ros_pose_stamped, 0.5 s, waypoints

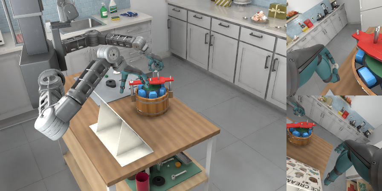R 401 -400 394, 0 0 -100, 98 17 0, 96, tips 15 -12 123, 21 106 124, 4 106 125, -13 107 122. L 689 112 188, -3 -10 -99, -97 23 0, 10, tips 17 -25 106, 19 -57 108, 7 -44 67, -10 -41 60. Base. Camera 140 -1526 1035, 23 83 -51, 95 -29 -6
right_pose: {position: {x: 0.4009, y: -0.3997, z: 0.3939}, orientation: {x: -0.643, y: -0.766, z: 0.001, w: 0.001}}
right_gripper: {position: 0.0960}
right_thumb: {thumb_x: 0.0150, thumb_y: -0.0120, thumb_z: 0.1231}
right_index: {index_x: 0.0211, index_y: 0.1057, index_z: 0.1242}
right_middle: {middle_x: 0.0040, middle_y: 0.1063, middle_z: 0.1253}
right_ring: {ring_x: -0.0125, ring_y: 0.1067, ring_z: 0.1216}
left_pose: {position: {x: 0.6887, y: 0.1125, z: 0.1884}, orientation: {x: 0.619, y: -0.783, z: 0.032, w: 0.041}}
left_gripper: {position: 0.0101}
left_thumb: {thumb_x: 0.0167, thumb_y: -0.0252, thumb_z: 0.1063}
left_index: {index_x: 0.0187, index_y: -0.0565, index_z: 0.1082}
left_middle: {middle_x: 0.0067, middle_y: -0.0440, middle_z: 0.0672}
left_ring: {ring_x: -0.0104, ring_y: -0.0413, ring_z: 0.0596}
base: {forward: 0.0000, left: 0.0000, turn_left: 0.000}

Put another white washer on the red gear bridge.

right_pose: {position: {x: 0.4007, y: -0.3999, z: 0.3940}, orientation: {x: -0.643, y: -0.766, z: 0.000, w: 0.001}}
left_pose: {position: {x: 0.7170, y: 0.0036, z: 0.2291}, orientation: {x: 0.598, y: -0.800, z: 0.031, w: 0.042}}
left_gripper: {position: 0.0075}
left_thumb: {thumb_x: 0.0168, thumb_y: -0.0266, thumb_z: 0.1055}
left_index: {index_x: 0.0195, index_y: -0.0526, index_z: 0.1056}
left_middle: {middle_x: 0.0067, middle_y: -0.0440, middle_z: 0.0674}
left_ring: {ring_x: -0.0104, ring_y: -0.0411, ring_z: 0.0598}
base: {forward: -0.0001, left: 0.0006, turn_left: 0.000}
